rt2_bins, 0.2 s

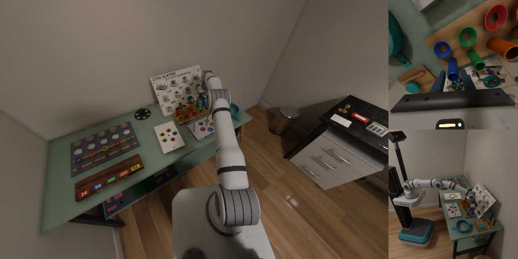R 857 -63 84, 20 1 -98, -3 100 0, 38. Base. Camera 0 139 748, 63 -9 -77, -14 -99 0

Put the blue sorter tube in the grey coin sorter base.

0 128 128 125 128 128 128 166 128 128 128
